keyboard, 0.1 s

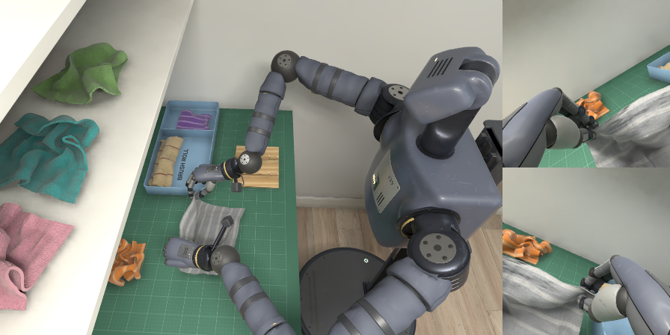R -177 951 654, -40 90 -17, -91 -37 17, 0, tips 16 43 123, 23 55 124, 6 54 124, -10 43 56, -22 42 51. L -214 951 461, -31 90 30, 91 37 -17, 0, tips 15 -41 126, 26 -48 125, 6 -50 127, -10 -43 56, -22 -42 51. Base. Camera 1840, 0 78 63, 100 0 0

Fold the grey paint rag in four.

R> d6 f3 L> d6 f3 s1
